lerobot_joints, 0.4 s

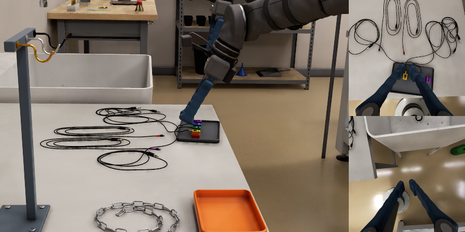R joints 49 42 -32 99 111 -141 86, 579 -330 948, 18 0 -98, 1 -100 0, 15. L joints 89 25 -109 79 87 -61 70, 707 110 871, 45 -9 -89, -20 -98 0, 13. Camera 876 1293 1231, -11 -95 -29, -99 11 2
{"right_j1.pos": 48.8, "right_j2.pos": 42.1, "right_j3.pos": -32.0, "right_j4.pos": 98.7, "right_j5.pos": 110.5, "right_j6.pos": -141.5, "right_j7.pos": 86.1, "right_grip.pos": 12, "left_j1.pos": 89.1, "left_j2.pos": 24.8, "left_j3.pos": -108.9, "left_j4.pos": 78.9, "left_j5.pos": 86.8, "left_j6.pos": -61.3, "left_j7.pos": 69.6, "left_grip.pos": 10}

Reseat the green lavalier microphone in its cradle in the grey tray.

{"right_j1.pos": 48.8, "right_j2.pos": 42.1, "right_j3.pos": -32.0, "right_j4.pos": 98.7, "right_j5.pos": 110.5, "right_j6.pos": -141.5, "right_j7.pos": 86.1, "right_grip.pos": 12, "left_j1.pos": 88.9, "left_j2.pos": 21.5, "left_j3.pos": -109.5, "left_j4.pos": 75.4, "left_j5.pos": 90.1, "left_j6.pos": -62.0, "left_j7.pos": 68.4, "left_grip.pos": 10}
